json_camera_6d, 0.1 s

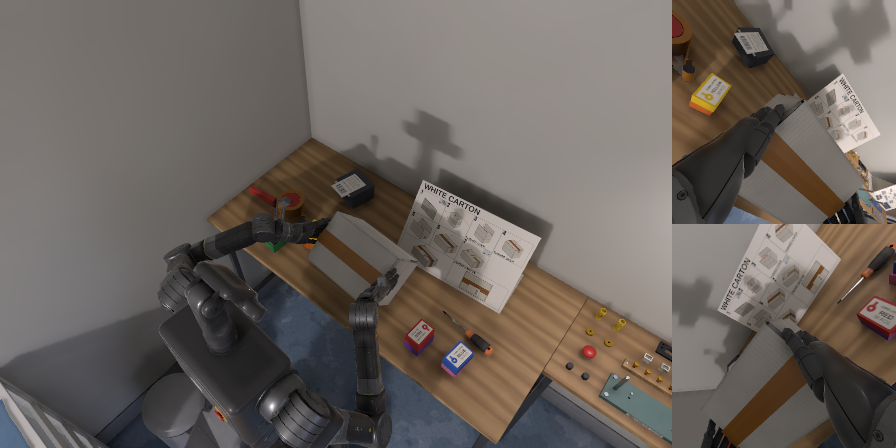R 93 141 1462, -37 -54 75, 83 17 53, 30, tips 56 104 74, 27 144 96, 5 154 101, -18 145 96, -40 123 85. L -15 56 1532, 89 45 -9, -25 30 -92, 31, tips 56 -104 74, 27 -144 95, 4 -155 100, -18 -147 95, -40 -124 84. Base. Camera 2273, -3 -62 -78
{"right": {"position": [0.093, 0.141, 1.462], "rotation": [0.415, -0.822, -0.390, 0.831, 0.169, 0.530], "gripper": 0.030, "thumb": [0.056, 0.104, 0.074], "index": [0.027, 0.144, 0.096], "middle": [0.005, 0.154, 0.101], "ring": [-0.018, 0.145, 0.096], "little": [-0.040, 0.123, 0.085]}, "left": {"position": [-0.015, 0.056, 1.532], "rotation": [0.391, -0.840, -0.376, -0.249, 0.296, -0.922], "gripper": 0.031, "thumb": [0.056, -0.104, 0.074], "index": [0.027, -0.144, 0.095], "middle": [0.004, -0.155, 0.100], "ring": [-0.018, -0.147, 0.095], "little": [-0.040, -0.124, 0.084]}, "base": [0.000, 0.000, 0.000]}

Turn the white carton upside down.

{"right": {"position": [0.111, 0.122, 1.470], "rotation": [0.573, -0.816, -0.074, 0.659, 0.405, 0.633], "gripper": 0.015, "thumb": [0.053, 0.105, 0.075], "index": [0.027, 0.140, 0.100], "middle": [0.005, 0.149, 0.106], "ring": [-0.018, 0.142, 0.100], "little": [-0.040, 0.122, 0.086]}, "left": {"position": [0.009, 0.045, 1.536], "rotation": [0.571, -0.818, -0.069, -0.101, 0.014, -0.995], "gripper": 0.016, "thumb": [0.056, -0.104, 0.074], "index": [0.027, -0.141, 0.100], "middle": [0.005, -0.150, 0.106], "ring": [-0.017, -0.143, 0.099], "little": [-0.040, -0.122, 0.086]}, "base": [0.000, 0.000, 0.000]}
